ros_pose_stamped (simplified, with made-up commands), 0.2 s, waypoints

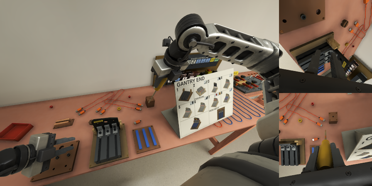R 386 -250 309, 37 0 -93, 0 -100 0, 25. L 386 167 119, 38 -55 -75, 71 -35 61, 25. Base. Camera 117 -34 537, 70 -31 -64, -41 -91 0
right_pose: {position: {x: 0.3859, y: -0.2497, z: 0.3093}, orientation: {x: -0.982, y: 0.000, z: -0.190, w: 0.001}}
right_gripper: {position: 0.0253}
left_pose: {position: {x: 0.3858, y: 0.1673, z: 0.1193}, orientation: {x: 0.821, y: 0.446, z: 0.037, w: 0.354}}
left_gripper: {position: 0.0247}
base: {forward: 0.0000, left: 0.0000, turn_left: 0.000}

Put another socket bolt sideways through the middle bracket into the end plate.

right_pose: {position: {x: 0.3861, y: -0.2499, z: 0.3093}, orientation: {x: -0.982, y: 0.000, z: -0.190, w: 0.001}}
right_gripper: {position: 0.0155}
left_pose: {position: {x: 0.3894, y: 0.2074, z: 0.1086}, orientation: {x: 0.737, y: 0.549, z: -0.057, w: 0.390}}
